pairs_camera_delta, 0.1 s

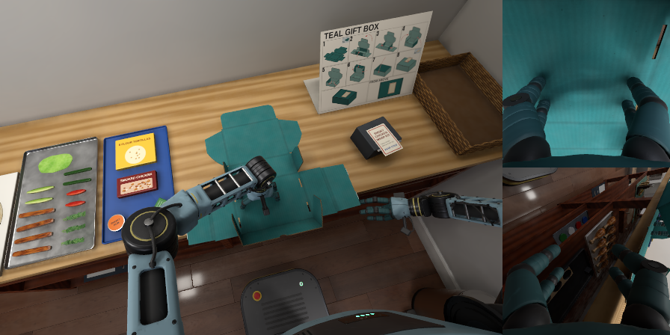R 422 155 877, -77 18 61, -63 -39 -67, 68, tips 18 -42 131, 19 42 131, -19 42 131, -19 -42 131. L 27 105 839, 2 42 91, -97 21 -8, 108, tips 18 62 131, 19 -62 131, -19 -62 131, -19 62 131. Base. Camera 1681, -2 -42 -91

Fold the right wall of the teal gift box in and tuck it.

R: position x=+0 y=+0 z=+0 rotation rx=-0.1 ry=+0.0 rz=+0.0 grip=-1 thumb thumb_x=+0 thumb_y=+0 thumb_z=+0 index index_x=+0 index_y=+0 index_z=+0 middle middle_x=+0 middle_y=+0 middle_z=+0 ring ring_x=+0 ring_y=+0 ring_z=+0 | L: position x=+0 y=+4 z=+7 rotation rx=-0.1 ry=+0.0 rz=+0.0 grip=-3 thumb thumb_x=+0 thumb_y=-3 thumb_z=+0 index index_x=+0 index_y=+0 index_z=+0 middle middle_x=+0 middle_y=+1 middle_z=+0 ring ring_x=+0 ring_y=+0 ring_z=-1
